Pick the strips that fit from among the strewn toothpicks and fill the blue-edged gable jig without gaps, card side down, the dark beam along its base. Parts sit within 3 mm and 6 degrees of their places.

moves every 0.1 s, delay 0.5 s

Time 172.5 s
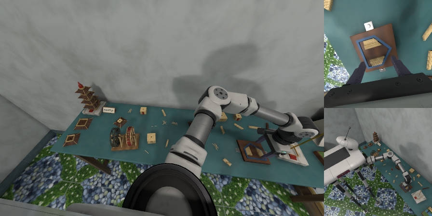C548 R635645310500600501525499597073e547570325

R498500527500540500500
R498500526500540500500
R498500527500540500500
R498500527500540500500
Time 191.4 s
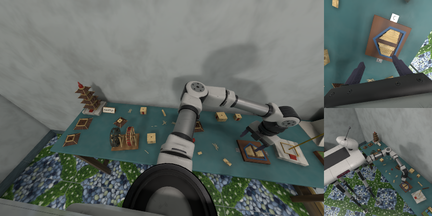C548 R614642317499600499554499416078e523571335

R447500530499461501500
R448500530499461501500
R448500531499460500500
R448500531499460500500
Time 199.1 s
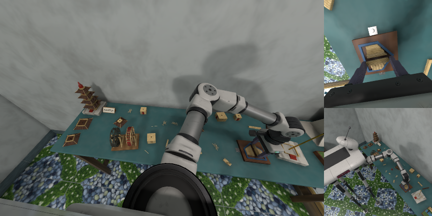C548 R631652309509600500508500600065e540573329

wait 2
R500501500
R500501500500501500500
R500501500
R500501500
R500502500
R500503500
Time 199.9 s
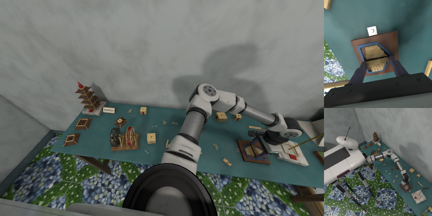C548 R631652309509600500508499600065e540573329

R500504500
R500504500
R500500500
hold
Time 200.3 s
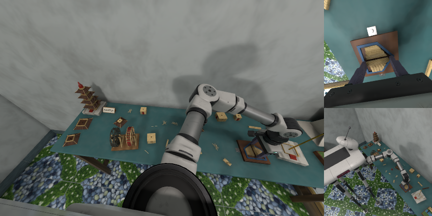C548 R631653309509600500509499600065e540573329

hold
hold
hold
hold
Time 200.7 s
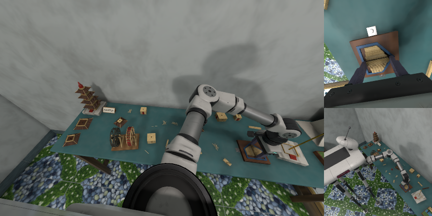C548 R631654309509600500509500600065e540574329

hold
hold
R499501500
R499501500500499500500
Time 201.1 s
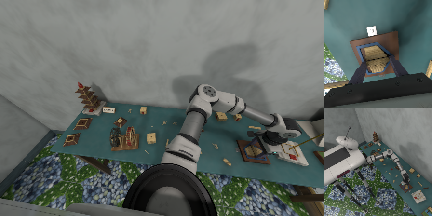C548 R631653309509600500509499600065e540574329

R499502500
R500502500
R502501500
hold
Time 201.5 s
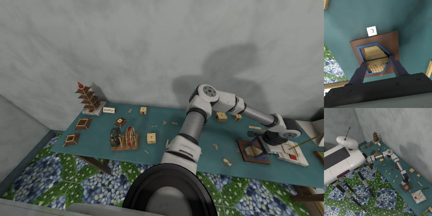C548 R631653309509600500509499600065e540574329

R502502500
R500502500
R499502500
R498501500
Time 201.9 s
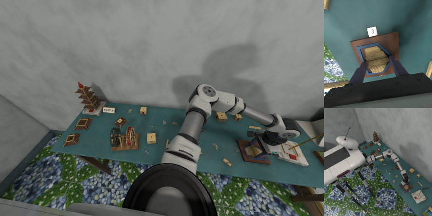C548 R630654309509600500508500600065e540574329

hold
R500502500
R501501500
R501500500
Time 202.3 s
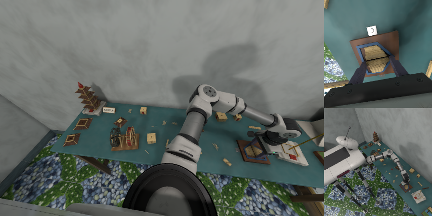C548 R631654309509600500508500600065e540574329

R501500500
R501501500
hold
hold
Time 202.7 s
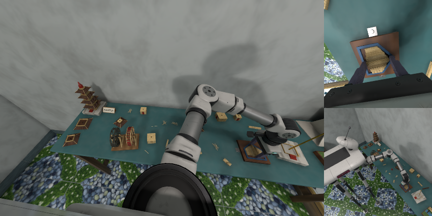C548 R630654309509600500508500600065e540574329

hold
hold
R499500500
R499500499
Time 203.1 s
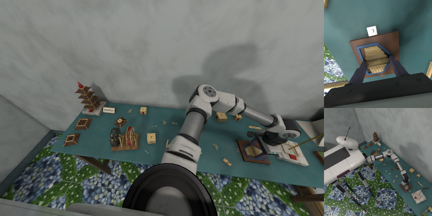C548 R631654309509600500508500600065e540574329

hold
hold
R500502500
hold
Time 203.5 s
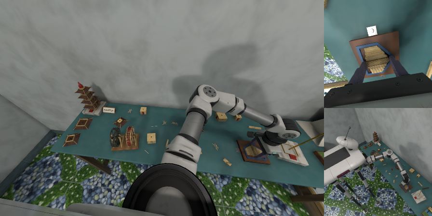C548 R631654309509600500508500600065e540574329

hold
hold
R500500500500501500514
R500500500500501500513
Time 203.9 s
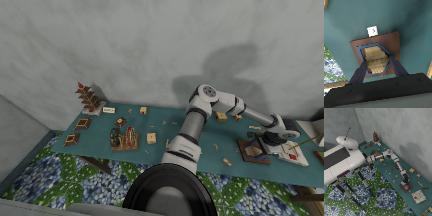C548 R630654309509600500508499600065e540574329

hold
hold
hold
hold
hold
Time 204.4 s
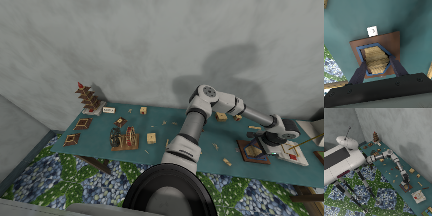C548 R630655309509600500509499600065e540574329

hold
R500500500501500503500
R500500500501500505500
R500500500501500506500
R500501500500500505500
R500501500500500503500
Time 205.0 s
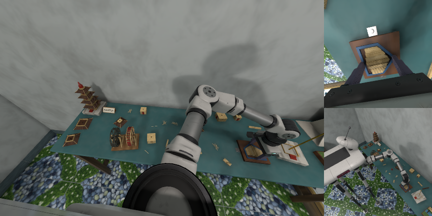C548 R630655309509600500509499600078e540574329

hold
hold
hold
R500500500500500501485
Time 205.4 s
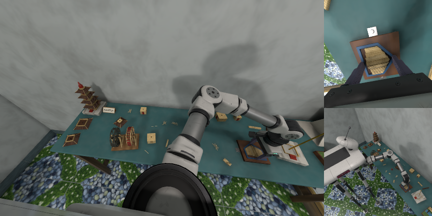C548 R630655309502600501509499600078e544574327

hold
hold
hold
hold
hold
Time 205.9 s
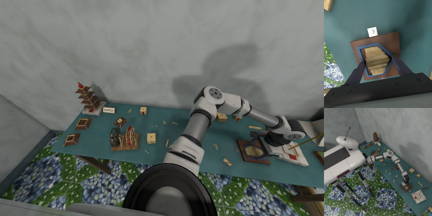C548 R630655309500600501509499600078e545574327

R500500501500500500497
hold
hold
hold
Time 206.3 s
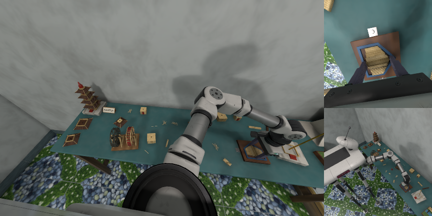C548 R630655309499600501509499600065e545574327

R500496500
R500491500
R500489500
R499490501
R494492505
R488494509
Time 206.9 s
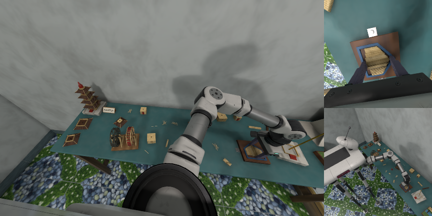C548 R630655309499600501509499600065e545574327

R479497516
R471499523
R465500528
R463500529
